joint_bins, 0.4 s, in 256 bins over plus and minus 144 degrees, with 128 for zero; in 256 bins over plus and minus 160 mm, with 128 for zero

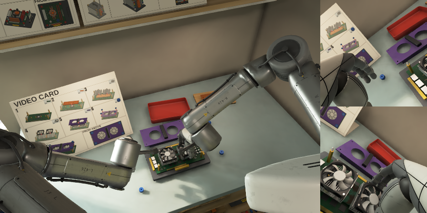R joints 102 32 -113 108 -129 59 -65, 565 -35 878, 0 0 -100, 100 1 0, 57, tips 13 14 134, 26 87 135, 6 88 134, -11 43 68. L joints 97 62 -128 133 24 -56 121, 564 194 922, 0 0 -100, -100 -1 0, 73, tips 11 -6 134, 26 -96 135, 7 -96 135, -11 -44 71. Torso joints 731. Base. Camera 33 223 1734, 67 -19 -72, -31 -95 -3

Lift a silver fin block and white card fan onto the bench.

128 128 128 128 128 128 128 104 128 130 128 128 125 128 128 127 128 128 129 124 128 128 128 128 128 128 128 181 128 128 128 128 128 128 128 128 128 128 128 128 128 128 128 128
